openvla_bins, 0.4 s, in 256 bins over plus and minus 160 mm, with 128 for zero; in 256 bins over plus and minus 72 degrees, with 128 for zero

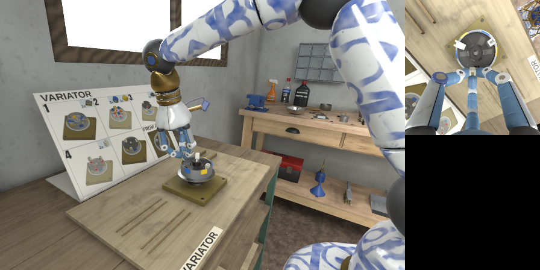R -57 51 571, 15 88 46, -11 47 -87, 6, tips 0 -14 146, 11 7 147, -5 3 143. Base. Camera 356, 5 -95 -32

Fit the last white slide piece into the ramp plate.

130 133 125 128 123 125 0 128 129 128 127 127 127 130 127 127 128 128 128
